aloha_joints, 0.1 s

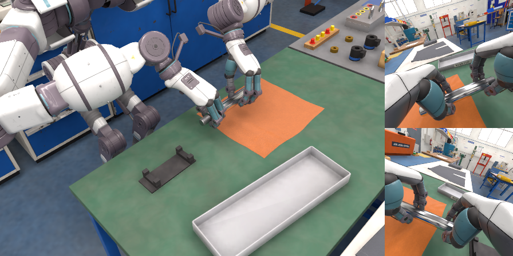R joints 116 50 -77 122 52 -77 83, 733 -85 84, 7 25 -97, 100 -8 5, 24, tips 22 34 153, 30 81 154, 6 76 154. L joints 118 46 -80 118 55 -69 76, 743 32 84, 2 -28 -96, -100 9 -5, 24, tips 21 -34 153, 29 -80 154, 6 -77 155. Torso joints 289. Camera 1264 -672 744, -54 52 -66, 74 67 -7
[2.063, 0.798, -1.389, 2.065, 0.965, -1.203, 1.330, 0.20, 0.021, -0.034, 0.153, 0.029, -0.080, 0.154, 0.006, -0.077, 0.155, 2.021, 0.868, -1.336, 2.136, 0.900, -1.337, 1.446, 0.20, 0.022, 0.034, 0.153, 0.030, 0.081, 0.154, 0.006, 0.076, 0.154, 0.289]

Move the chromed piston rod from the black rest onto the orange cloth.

[2.060, 0.912, -1.379, 2.075, 1.023, -1.147, 1.237, 0.08, 0.023, -0.059, 0.146, 0.029, -0.063, 0.149, 0.006, -0.068, 0.151, 2.032, 0.747, -1.351, 2.107, 0.864, -1.394, 1.512, 0.07, 0.024, 0.059, 0.145, 0.030, 0.064, 0.148, 0.007, 0.067, 0.150, 0.289]
